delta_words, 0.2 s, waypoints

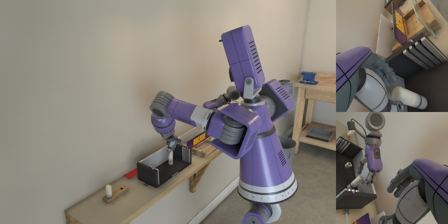R 201 678 1642, -35 93 14, -92 -31 -24, 44, tips 15 17 124, 24 76 125, 6 76 125, -10 40 66. L -9 835 1559, -20 97 17, -40 8 -91, 34, tips 15 -22 125, 23 -71 125, 7 -71 125, -10 -41 65. Base. Camera 941, -1 36 93, 100 3 0

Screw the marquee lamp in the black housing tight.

R right 0 open 1t500500500i500500500m500500500r500500500 L right 0 tipaway 1 ccw 8 tipright 1 open 1t500500500i500499501m500500500r500500500 B500500500
